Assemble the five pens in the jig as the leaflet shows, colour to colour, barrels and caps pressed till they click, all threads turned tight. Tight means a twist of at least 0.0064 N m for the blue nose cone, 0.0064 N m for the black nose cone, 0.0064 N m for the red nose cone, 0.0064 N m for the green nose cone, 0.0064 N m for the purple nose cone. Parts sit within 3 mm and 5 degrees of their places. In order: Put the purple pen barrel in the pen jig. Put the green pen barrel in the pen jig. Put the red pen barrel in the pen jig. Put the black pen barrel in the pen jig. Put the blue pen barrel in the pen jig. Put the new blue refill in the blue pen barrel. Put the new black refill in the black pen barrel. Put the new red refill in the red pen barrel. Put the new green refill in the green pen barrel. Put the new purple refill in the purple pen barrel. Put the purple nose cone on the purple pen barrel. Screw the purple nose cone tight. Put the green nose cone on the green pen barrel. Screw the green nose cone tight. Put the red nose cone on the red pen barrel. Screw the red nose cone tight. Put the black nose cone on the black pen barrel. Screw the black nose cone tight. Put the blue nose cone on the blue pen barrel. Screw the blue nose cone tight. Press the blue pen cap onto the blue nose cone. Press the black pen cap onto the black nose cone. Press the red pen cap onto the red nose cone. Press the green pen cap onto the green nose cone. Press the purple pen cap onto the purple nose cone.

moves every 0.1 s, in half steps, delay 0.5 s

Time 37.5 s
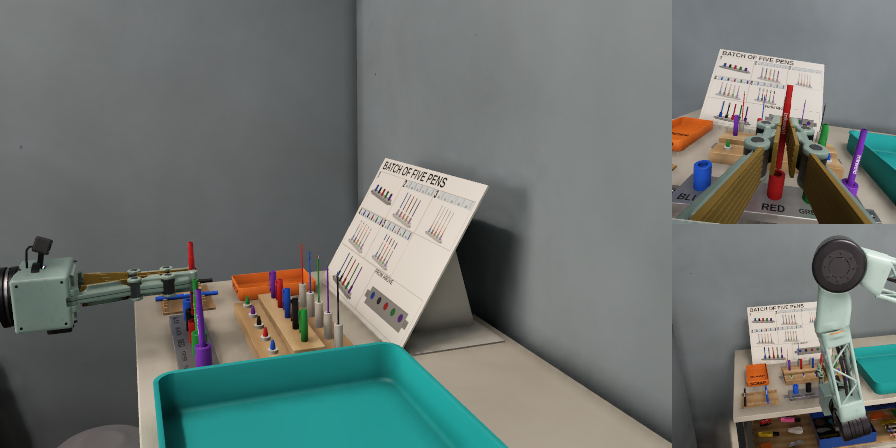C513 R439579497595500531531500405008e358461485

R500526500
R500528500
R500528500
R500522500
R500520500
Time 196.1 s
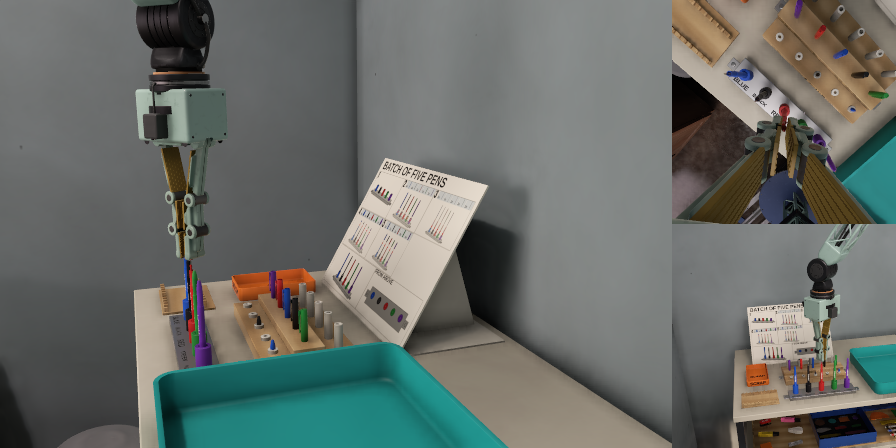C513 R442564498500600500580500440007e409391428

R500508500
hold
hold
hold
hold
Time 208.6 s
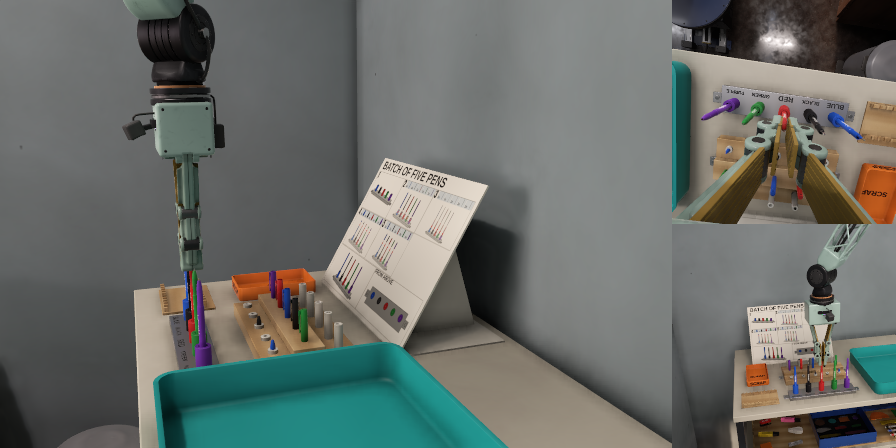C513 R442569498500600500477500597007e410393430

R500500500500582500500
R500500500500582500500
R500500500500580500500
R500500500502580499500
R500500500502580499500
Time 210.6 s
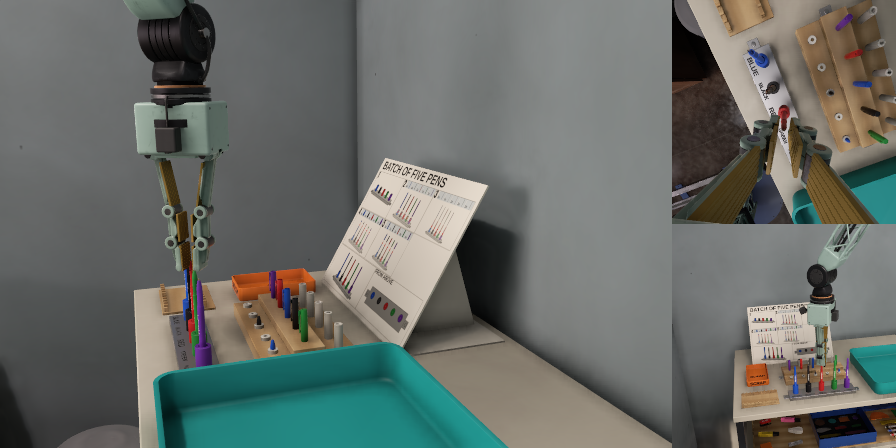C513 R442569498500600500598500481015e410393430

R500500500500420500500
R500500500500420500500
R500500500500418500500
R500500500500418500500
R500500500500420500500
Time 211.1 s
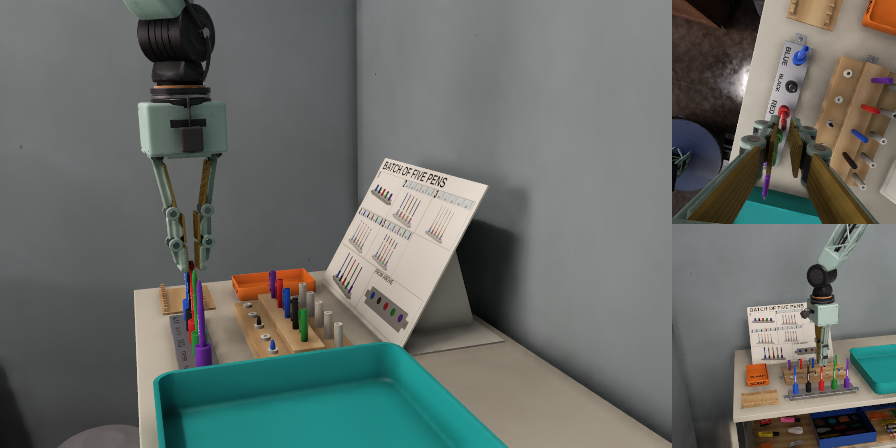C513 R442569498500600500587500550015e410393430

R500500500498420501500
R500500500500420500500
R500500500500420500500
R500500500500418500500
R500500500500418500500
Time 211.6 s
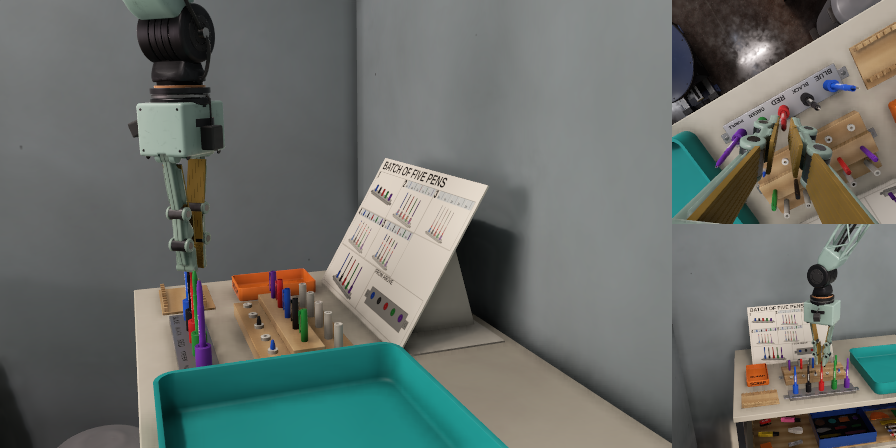C513 R442569498500600500526500596015e410393430

R500500500500420500500
R500500500500420500500
R500500500500420500500
R500500500500422500500
R500500500500422500500
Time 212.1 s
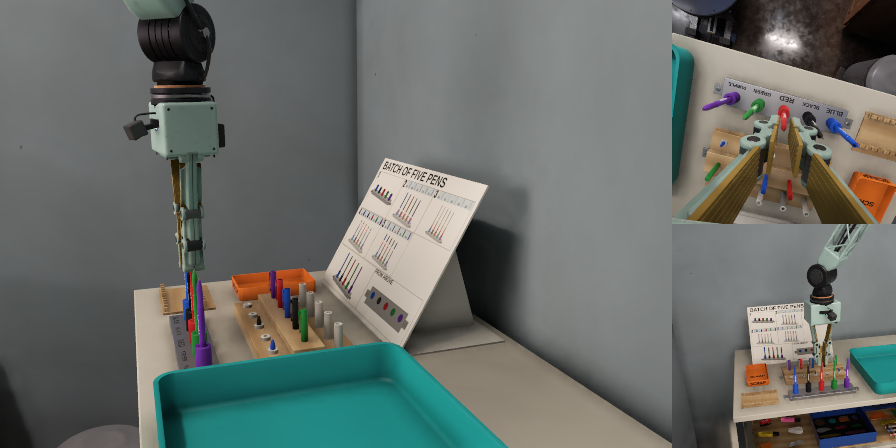C513 R442569498500600500450500587015e410393430

R500502500500422500500
R500500500500422500500
R500500500500422500500
R500500500500422500500
R500500500500422500500
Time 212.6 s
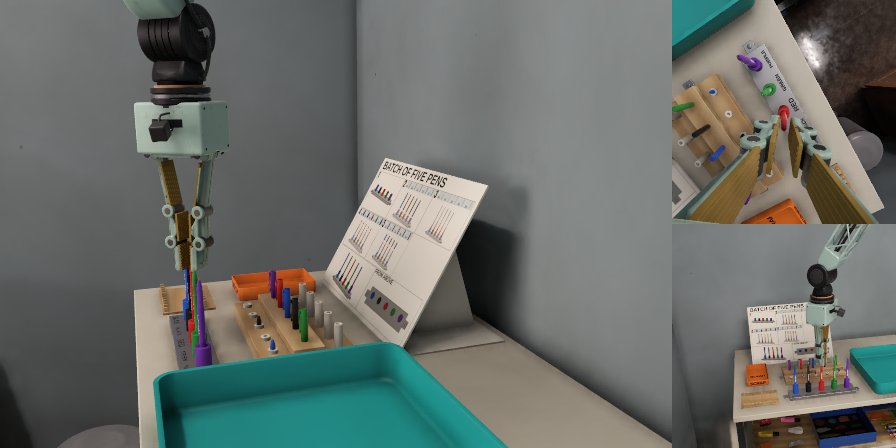C513 R442569498500600500404500528015e410393430

R500500500500422500500
R500500500500424500500
R500500500500424500500
R500500500500422500500
R500500500500422500500
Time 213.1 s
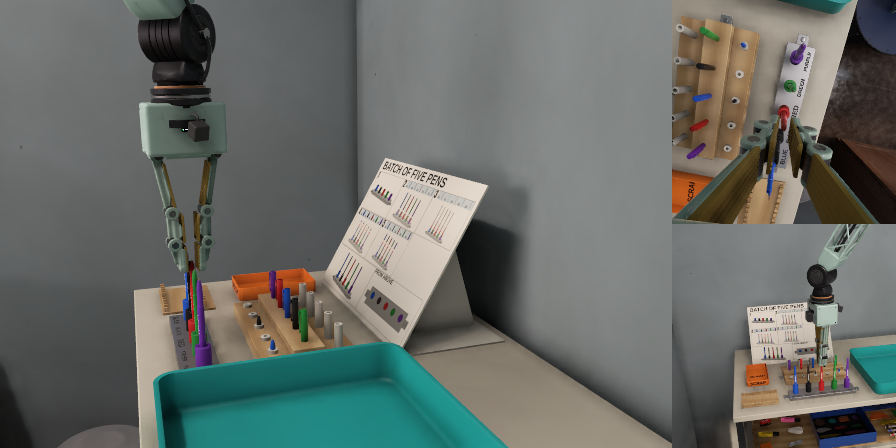C513 R442569498500600500411500454015e410393430

R500500500500422500500
R500500500500422500500
R500500500500432500500
R500500500500452500500
R500500500500470500500
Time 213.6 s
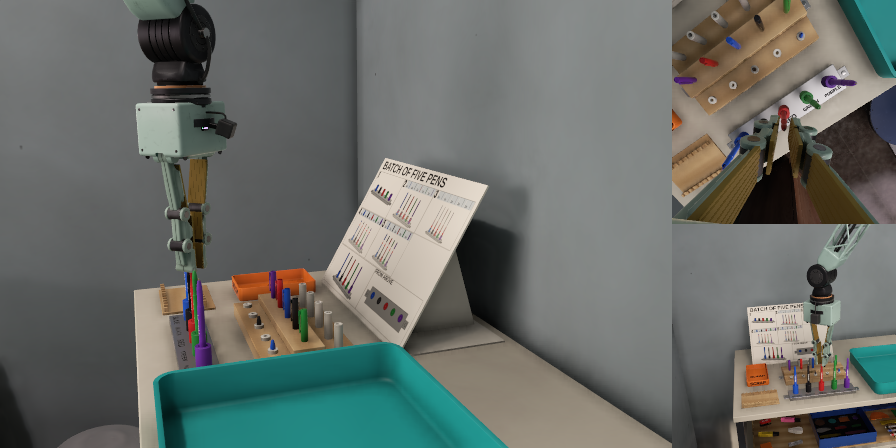C513 R442569498500600500459500409015e410393430

R500500500500484500500
R500500500500494500500
hold
hold
R500500500500500500493
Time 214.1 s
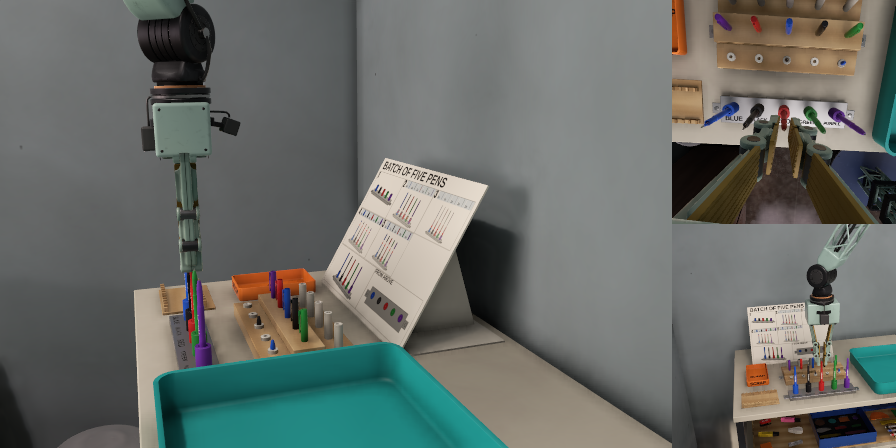C513 R442569498500600500525500403015e410393430

hold
hold
hold
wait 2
R500500500500534500500
R500500500500568500500
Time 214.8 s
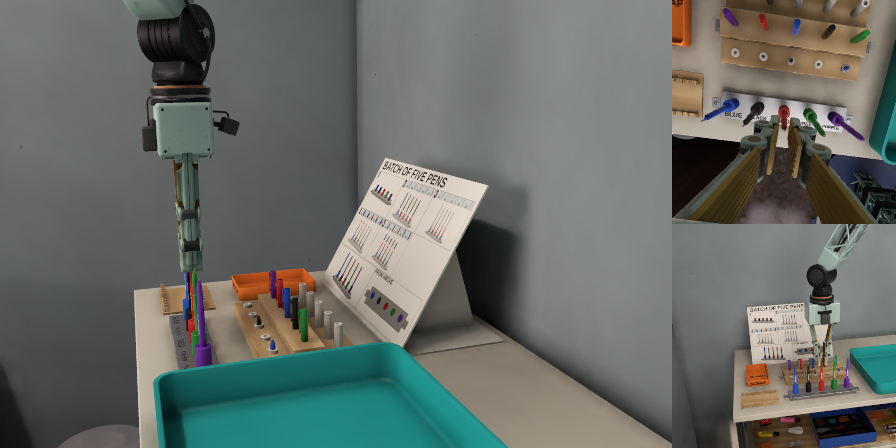C513 R442569498500600500530500405009e410393430

R500500500500580500500
R500500500500582500500
R500500500500582500500
R500500500500580500500
R500500500500580500500
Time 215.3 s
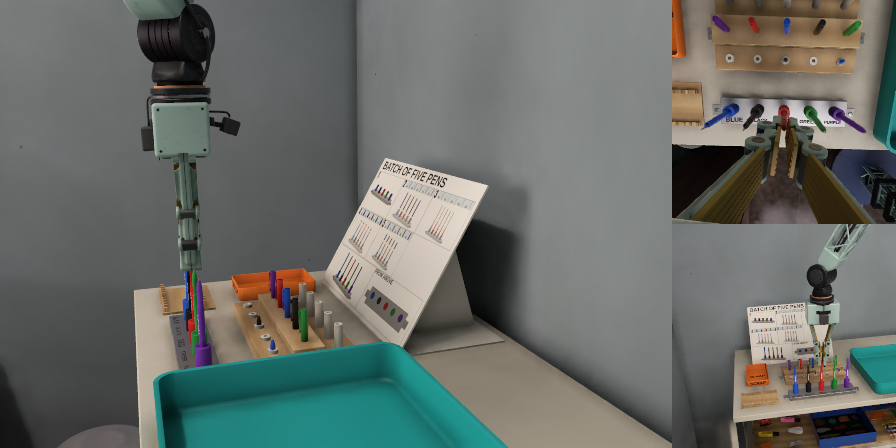C513 R442569498500600500513500401007e410393430

R500500500500580500500
R500500500500580500500
R500500500500580500500
R500500500500580500500
R500500500500580500500
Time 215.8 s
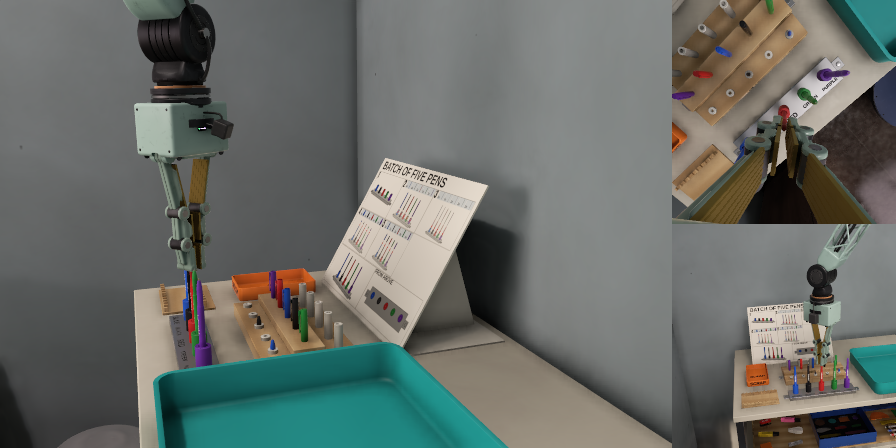C513 R442569498500600500439500421007e410394430

R500500500500580500500
R500500500500580500500
R500500500500580500500
R500500500500580500500
R500500500500580500500
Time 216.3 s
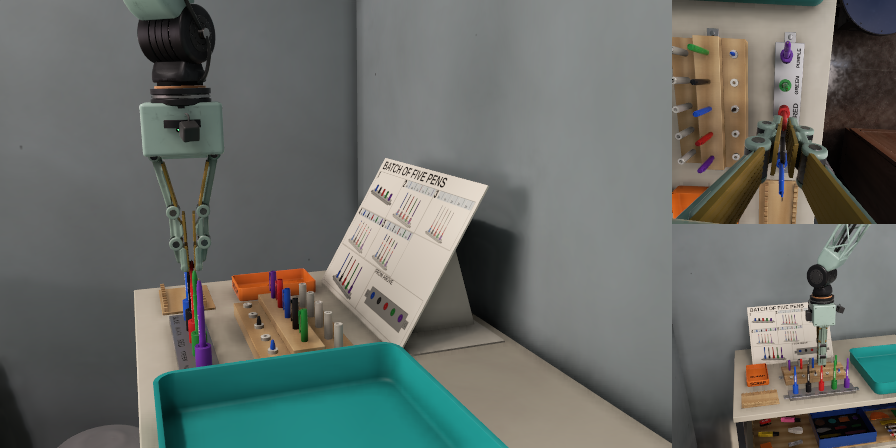C513 R442569498500600500401500486007e410393430

R500500500500580500500
R500500500500580500500
R500500500500580500500
R500500500500580500500
R500500500500580500500
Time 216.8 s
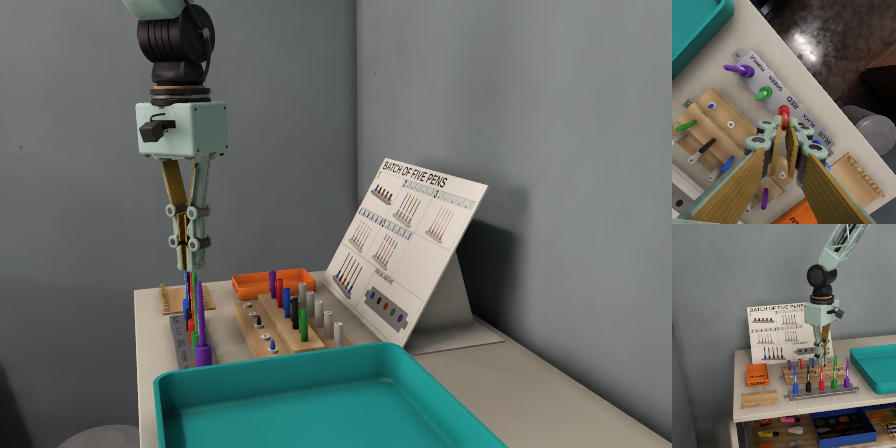C513 R442569498500600500420500559007e410393430

R500500500500580500500
R500500500500580500500
R500498500500580500500
R500498500500580500500
R500500500502580499500
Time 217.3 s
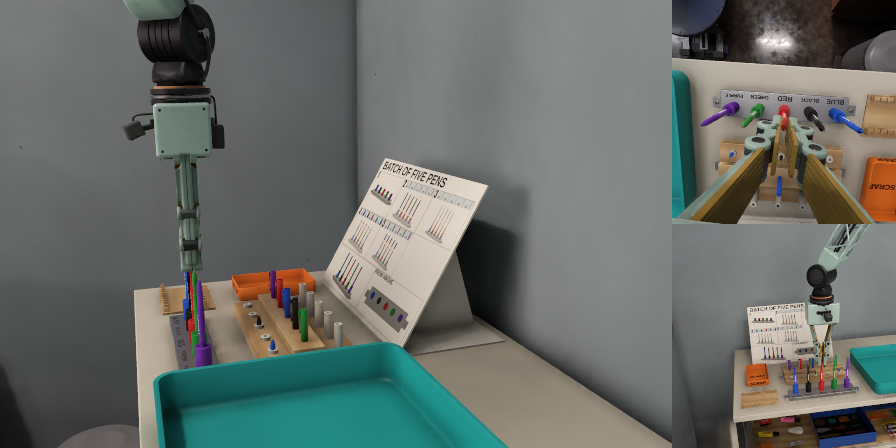C513 R442569498500600500484500599007e410394431

R500500500502570499500
R500500500500548500500
R500500500500528500500
R500500500500514500500
R500500500501506502500
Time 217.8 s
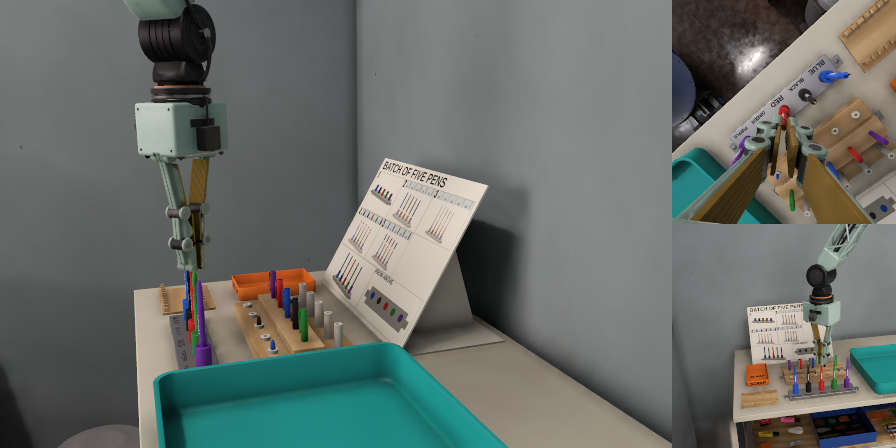C513 R442569498500600499558500582007e410394431

R500500500
R500500500500500500500
hold
hold
R500500500500504500500
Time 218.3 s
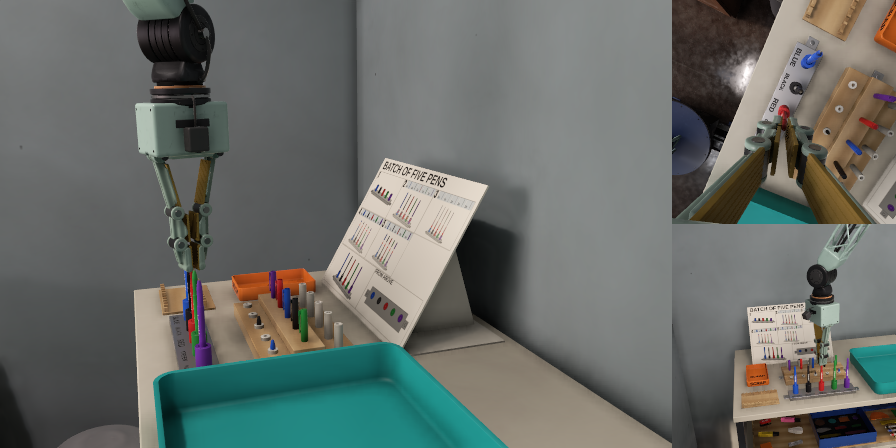C513 R442569498500600500582500557007e410394430

R500500500500532500500
R500500500500562500500
R500500500500576500500
R500500500500574500500
R500500500500556500500
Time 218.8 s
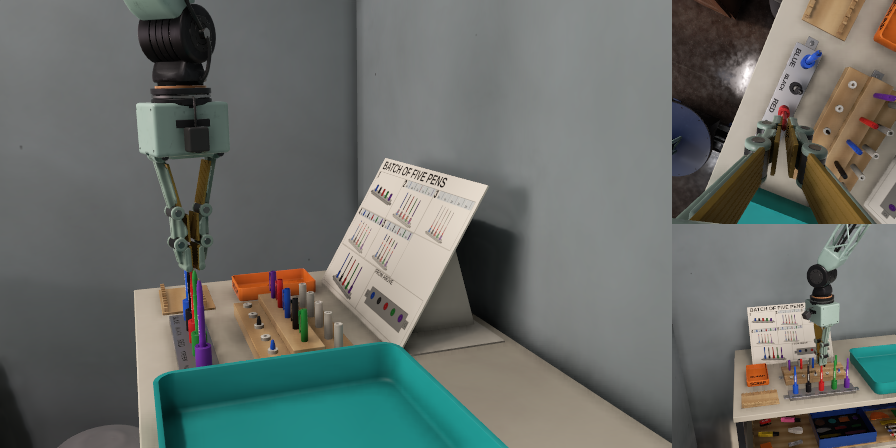C513 R442569498500600500582500557007e410394430

R500500500500536500500
R500500500500520500500
R500500500500510500500
R500500500500504500500
hold
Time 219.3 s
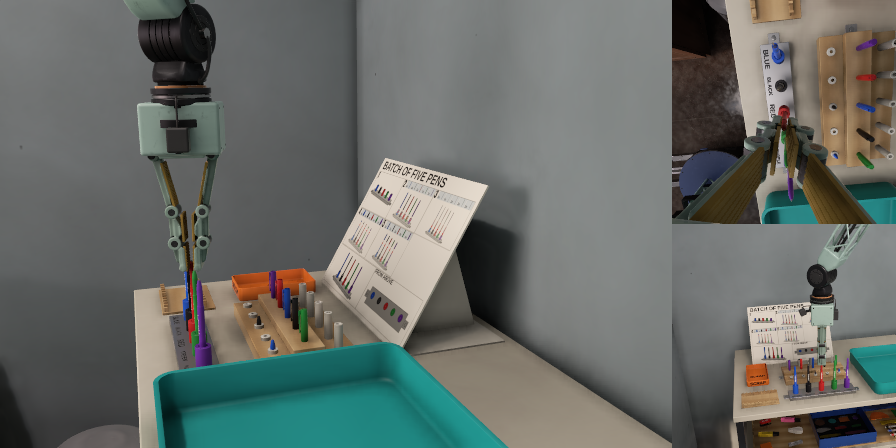C513 R442569498500600500600500502008e410393430

hold
R500500500500500500507
hold
hold
hold
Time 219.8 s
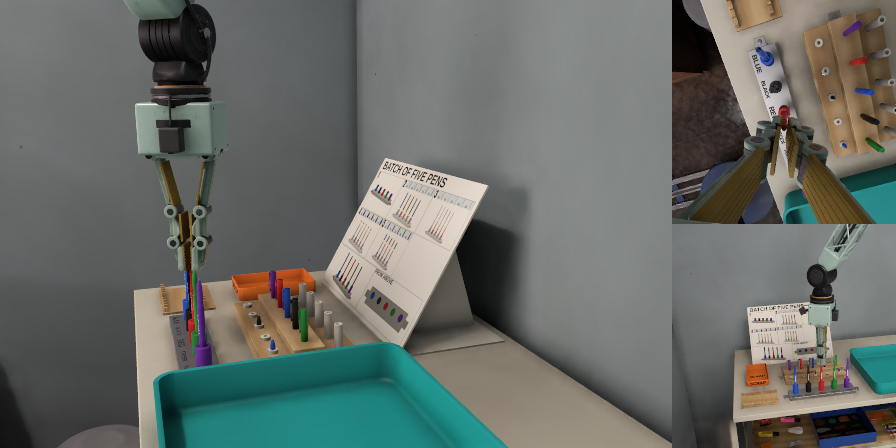C513 R442569498500600500599500487008e410393430

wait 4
R500482500
R502464499500496500500
R508452502500482500500
R519458506500466500500
R529478511500450500500
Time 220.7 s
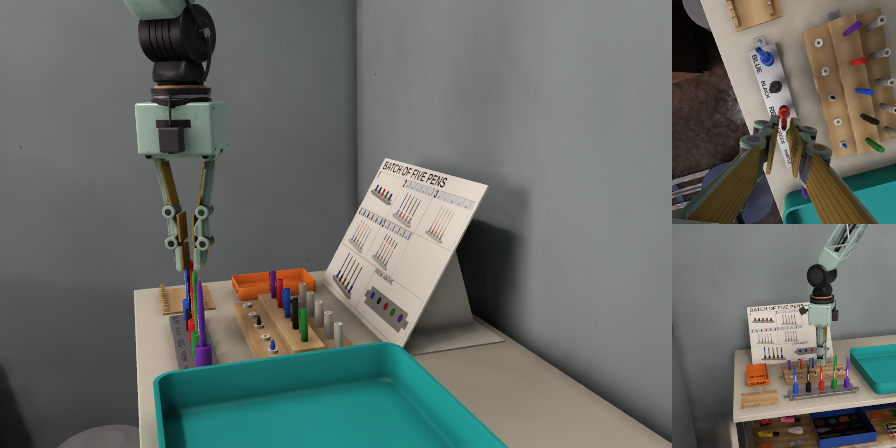C513 R442569498500600500599500487015e410393430

R535496512500438500500
R539506515500434500500
R539508512500434500500
R539510512500434500500
R537512511499434498500
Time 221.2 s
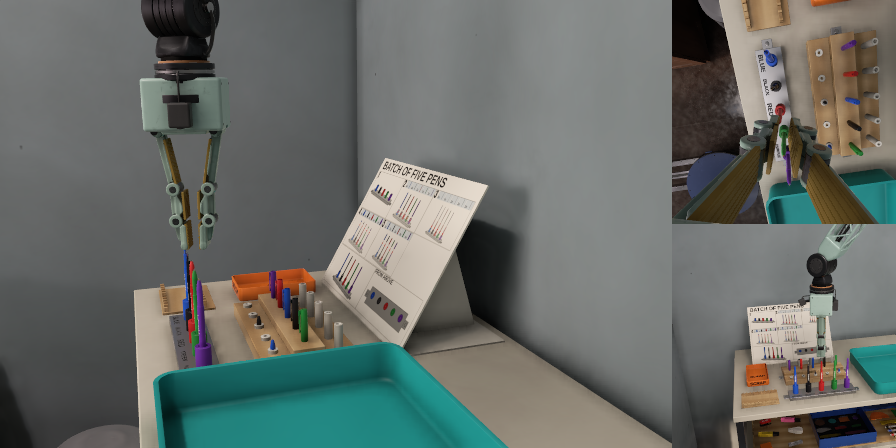C513 R445559499500600500600500506015e409389426

R534518511501432497500
R531528510502432499500
R528538510502434499500
R523548509502436499500
R520558508502434499500
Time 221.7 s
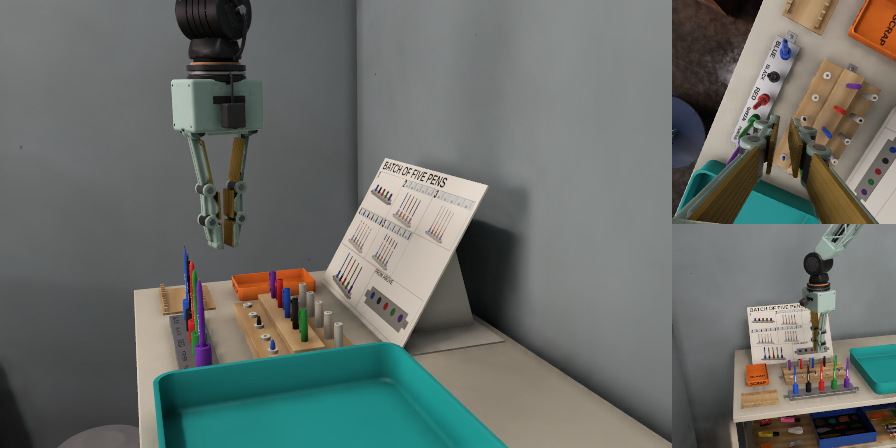C513 R455561502499600500581501559015e416394428

R518566505502434499500
R513568505502438499500
R512562504502444499500
R508546502502458499500
R506532501502472499500
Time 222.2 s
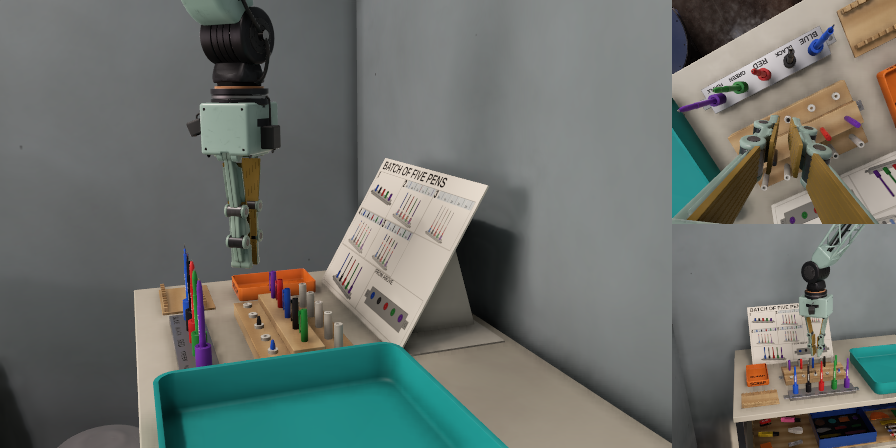C513 R463571505499600499523501597015e422401433

R503514501
R502504499502498499500
R499498498502500499500
R500498500
R501504502
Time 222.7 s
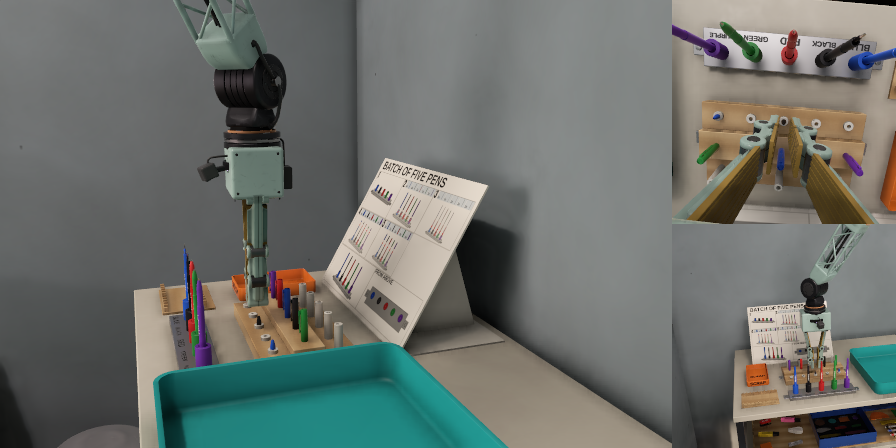C513 R467587506499600499473501596015e428412441

R500520500
R500536500
R500536500
R500524500
R500512500
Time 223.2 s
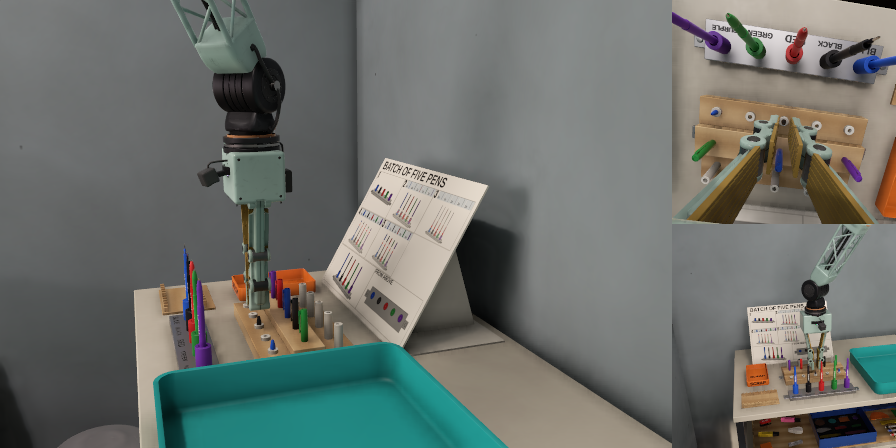C513 R467588506500600500469500595015e429413441

hold
hold
R500500500500500500492
R500500500
hold
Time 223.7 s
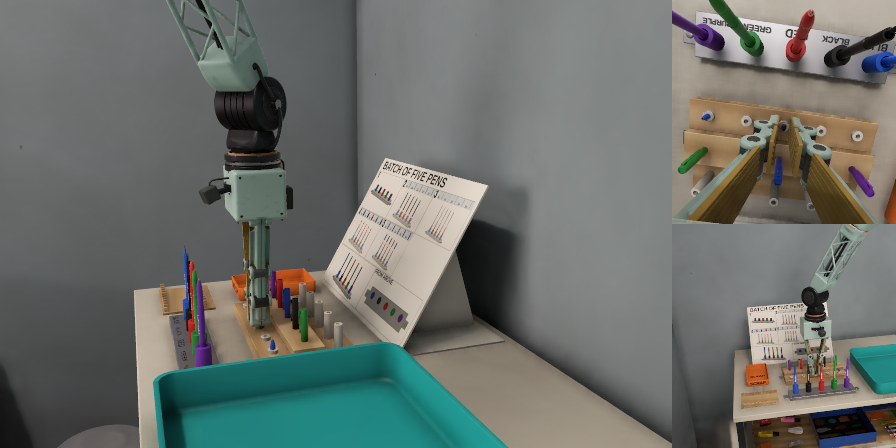C513 R467595506500600500469500595015e430417444

hold
hold
hold
R500480500
R500458500500496500500
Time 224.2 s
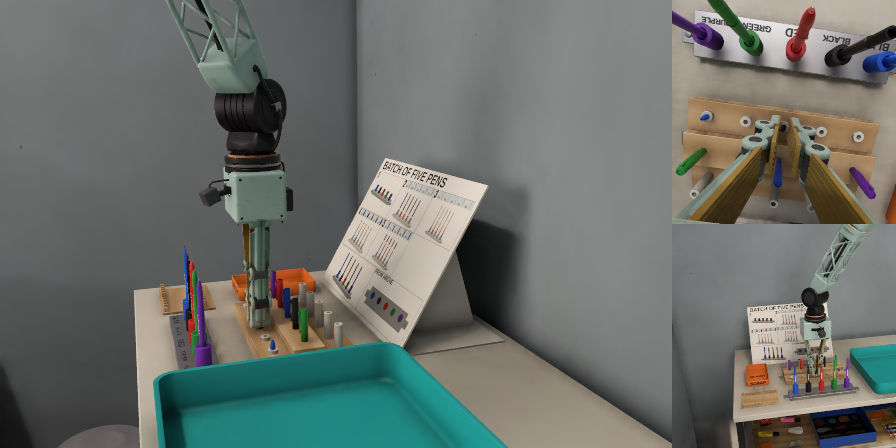C513 R467596506500600500469500595012e431418444

R500450500500480500500
R500456500500462500500
R500456500500446500500
R500450500500434500500
R501450502498430501500
R500452500497432499500
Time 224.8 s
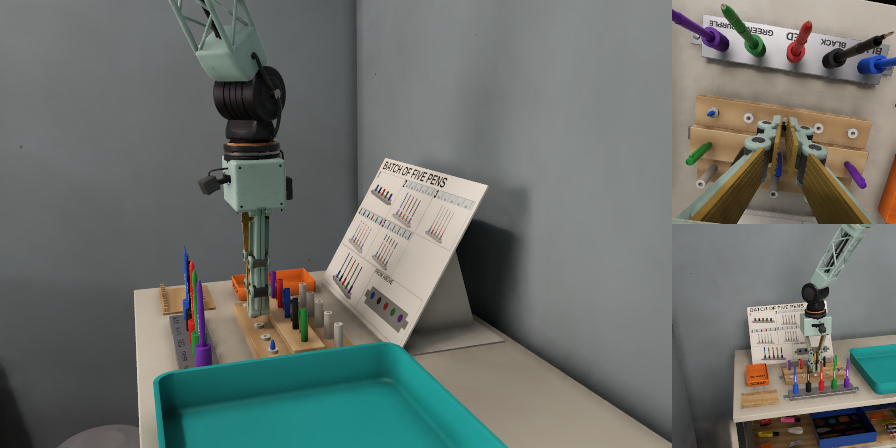C513 R467589506500600500466500594007e429415442

R500452500500432500500
R500450500500430500500
R500452500498430501500
R498452501498432501500
R496458501500432500500
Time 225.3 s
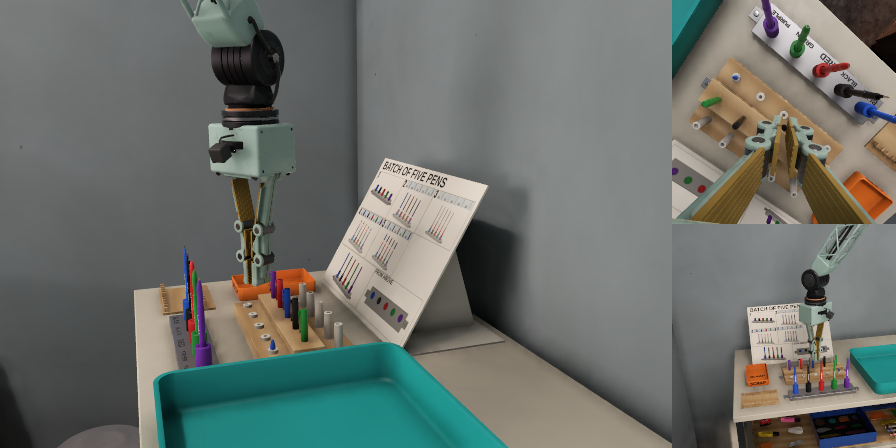C513 R467576507500600500421500561007e426407437

R491464501500432500500
R483474504500432500500
R479484505498430501500
R472494505497430499500
R468498507500432500500
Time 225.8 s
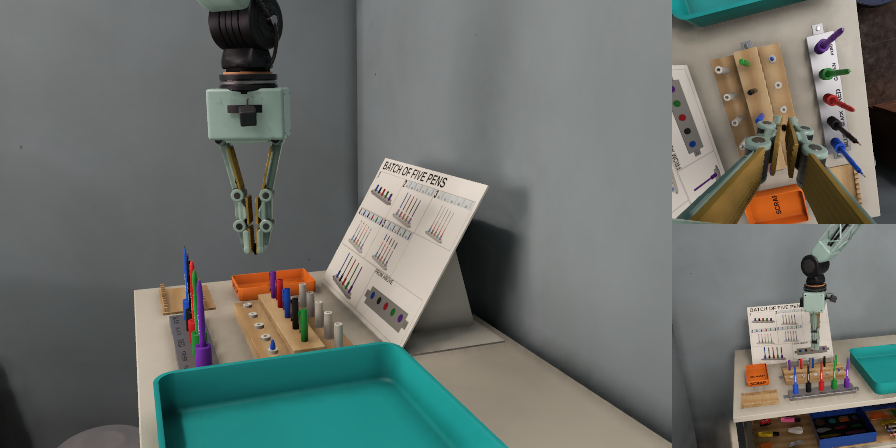C513 R467563506500600500400500498007e423400431

R466498506500432500500
R467500505500432500500
R465502505500432500500
R465500505500430500500
R466500506499430503500
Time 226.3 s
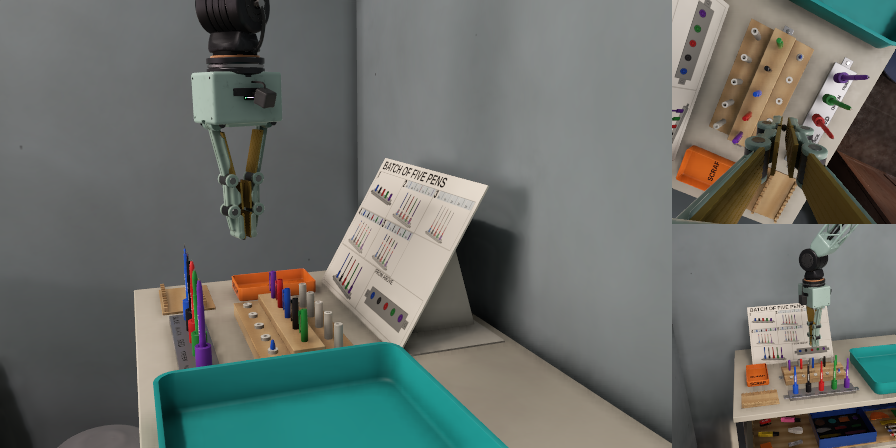C513 R461558507500600500423500437007e418396429

R466500506499432503500
R467502505500432500500
R465500505500430500500
R466500506498432501500
R467502505499432503500
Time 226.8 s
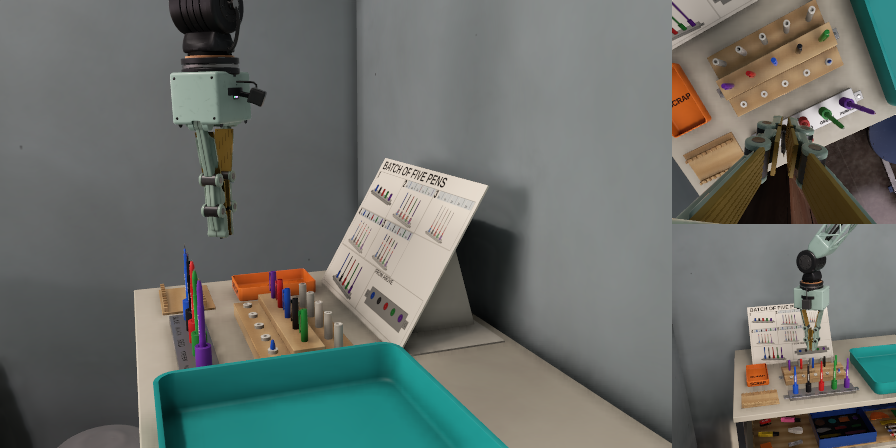C513 R453558509501600500472501404007e413394430

R470502506501436502500
R475502505501442502500
R482504502500454500500
R493508500500468500500
R500510500501476502500
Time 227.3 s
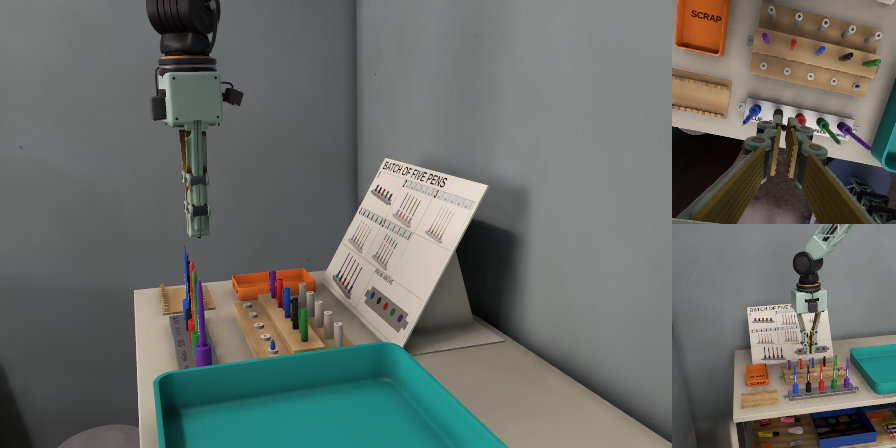C513 R442558511501600500543499410007e408393431

R502510499499480503500
hold
R500500500500498500500
hold
hold
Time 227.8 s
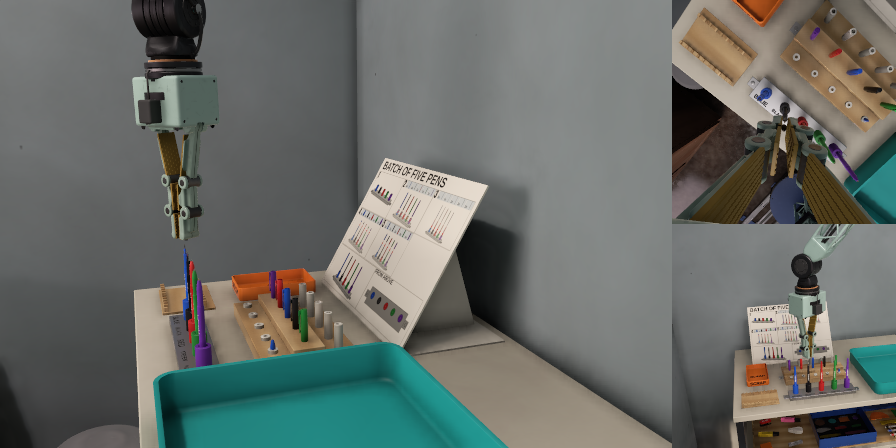C513 R437559512501600500578500438007e405393432

R500506500
R500512500
R500516500
R500514500
R500514500
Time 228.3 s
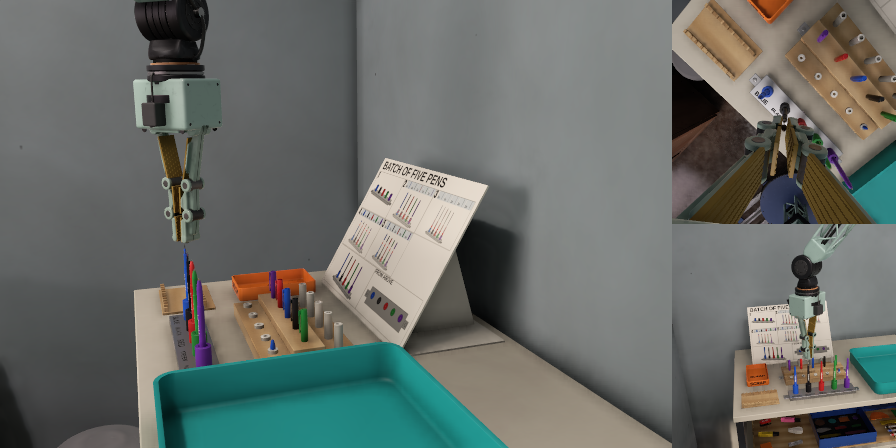C513 R438560511500600500583500444007e405394433

R500514500
R500516500
R502516499
R503514501
R501510502
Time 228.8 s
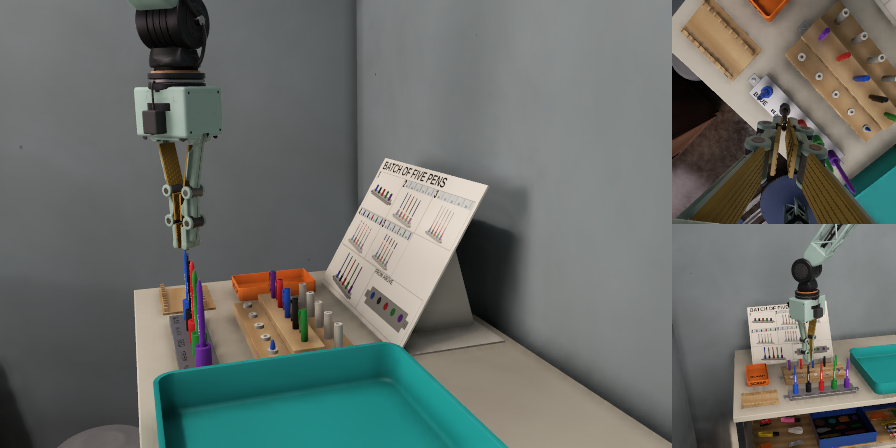C513 R438563511500600500582500443007e406395434

R500508500
R500508500
R500504500
hold
hold
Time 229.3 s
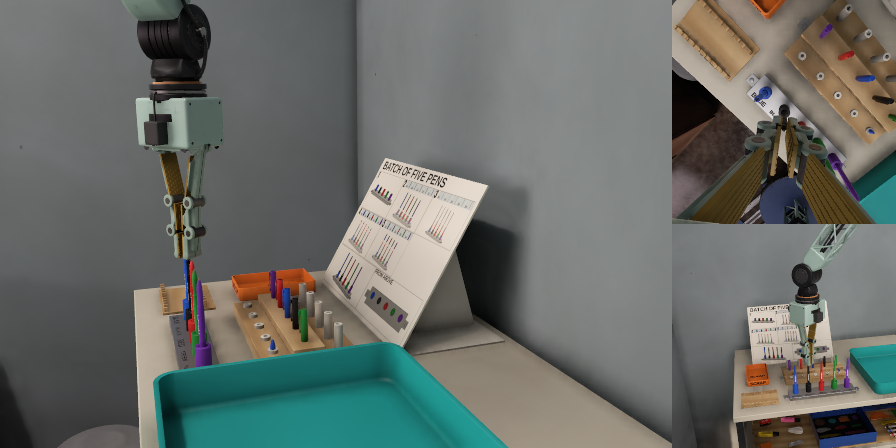C513 R438568511500600500582500443007e407397436

R500502500500532500500
R500502500500566500500
R500502500500580500500
R500502500500580500500
R499502498500580500500
R499502498500580500500
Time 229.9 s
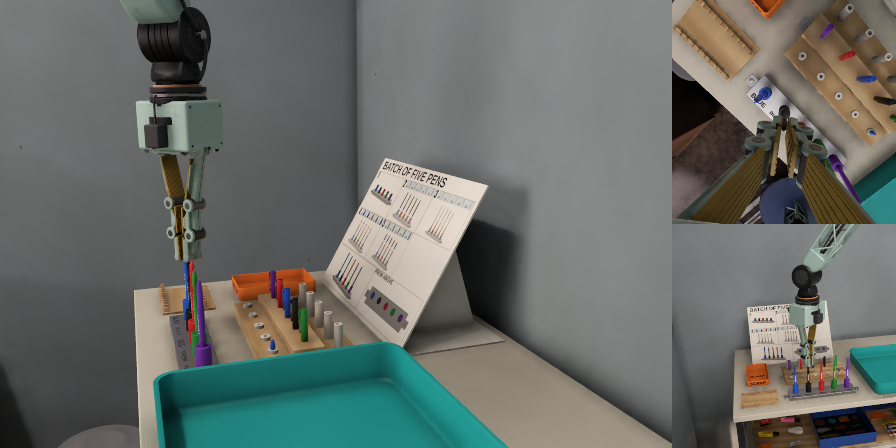C513 R438569512500600500582500443007e407398437

R500502500500580500500
R500502500500578500500
R500502500500578500500
R500502500500580500500
R500502500500578500500
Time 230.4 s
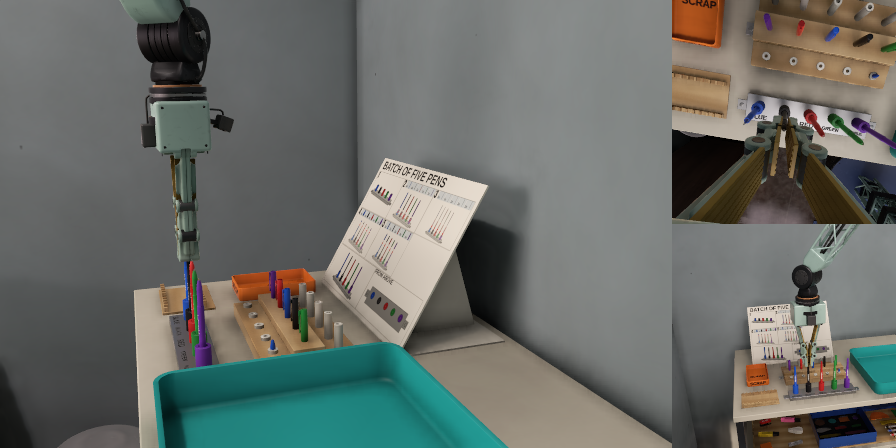C513 R438569511500600500527500404007e407398437

R500502500498578501500
R500502500498578501500
R500502500500578500500
R500502500500578500500
R500502500500578500500
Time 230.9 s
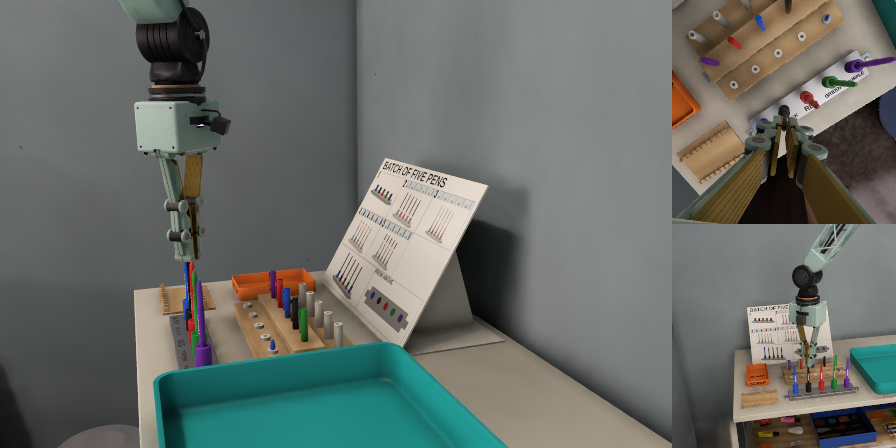C513 R438569511500600500453501412007e407398437

R500502500500578500500
R498502501500578500500
R500502500500578500500
R500502500500578500500
R500502500500578500500
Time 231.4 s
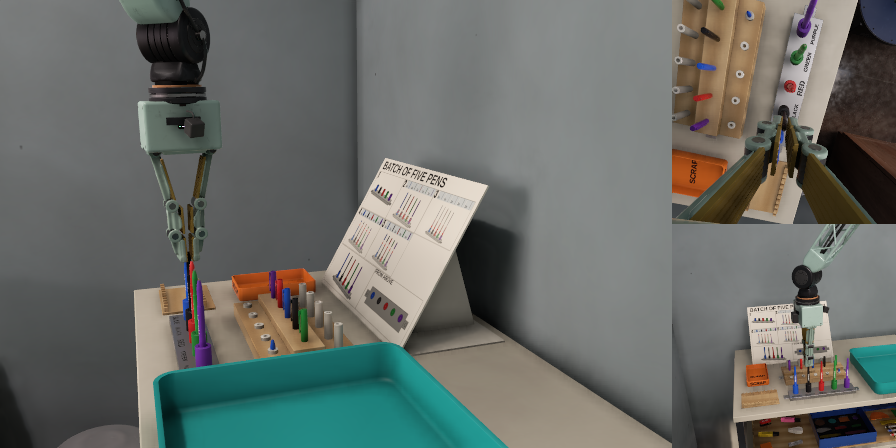C513 R438569511500600500405500468007e407398437

R500502500500578500500
R500502500500578500500
R500502500500578500500
R500502500500578500500
R500502500500578500500
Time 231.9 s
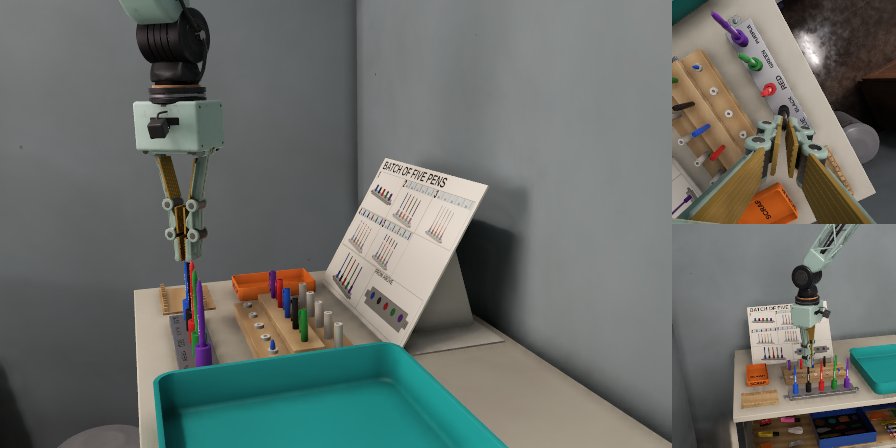C513 R438569511500600500409500542007e407398437

R500502500500578500500
R500502500500578500500
R500502500500578500500
R500502500501578502500
R500502500501578502500
